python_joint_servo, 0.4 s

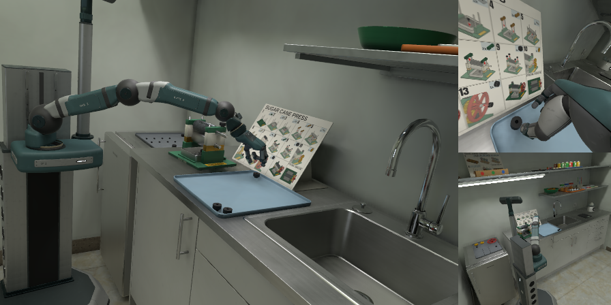R joints -51 59 41 37 35, 549 649 985, -15 36 -92, 92 40 1, 23, tips 15 21 124, 16 73 125, 6 44 74. Torso joints 571. Base. Camera 1587 -317 1371, -76 60 -25, 59 80 12
arm.servo_j([-0.886, 1.036, 0.710, 0.646, 0.609])
arm.gripper.move(0.023)
arm.move_thumb(0.015, 0.021, 0.124)
arm.move_index(0.016, 0.073, 0.125)
arm.move_middle(0.006, 0.044, 0.074)
torso.move(0.571)
base.move(0.000, 0.000, 0.000)

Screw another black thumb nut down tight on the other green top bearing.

arm.servo_j([-0.906, 1.102, 0.699, 0.592, 0.613])
arm.gripper.move(0.024)
arm.move_thumb(0.015, 0.020, 0.124)
arm.move_index(0.015, 0.073, 0.125)
arm.move_middle(0.006, 0.044, 0.075)
